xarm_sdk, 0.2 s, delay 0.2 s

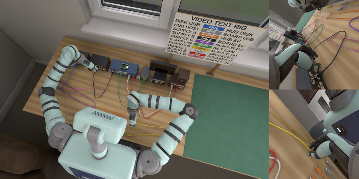R 330 -92 823, 0 1 -100, -100 -9 0, 5, tips 13 28 105, 21 45 105, 4 46 106. L 595 279 850, 6 -1 -100, 2 100 0, 20, tips 13 -23 105, 20 -56 105, 5 -56 106. Base. Camera 169 -156 1792, 36 11 -93, 27 -96 -1
right.set_servo_cartesian([329.5, -92.5, 823.1, -179.8, 0.4, -84.8])
right.set_gripper_position(51)
right.move_thumb(12.9, 28.4, 104.9)
right.move_index(20.8, 45.4, 104.9)
right.move_middle(3.8, 46.2, 105.5)
left.set_servo_cartesian([595.4, 279.4, 850.1, -179.8, 3.3, 178.9])
left.set_gripper_position(216)
left.move_thumb(12.8, -22.9, 104.6)
left.move_index(20.1, -56.0, 105.1)
left.move_middle(5.2, -56.0, 105.6)
base.move(0.0, 0.0, 0.0)

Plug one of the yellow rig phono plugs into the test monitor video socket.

right.set_servo_cartesian([417.0, -131.2, 851.5, -180.0, 1.0, -116.3])
right.set_gripper_position(0)
right.move_thumb(15.2, 49.3, 97.0)
right.move_index(18.3, 36.7, 101.1)
right.move_middle(4.6, 36.7, 100.9)
left.set_servo_cartesian([595.8, 278.9, 849.8, -179.8, 3.3, 178.9])
left.set_gripper_position(219)
left.move_thumb(12.7, -22.7, 104.6)
left.move_index(20.7, -56.5, 105.2)
left.move_middle(5.2, -56.4, 105.4)
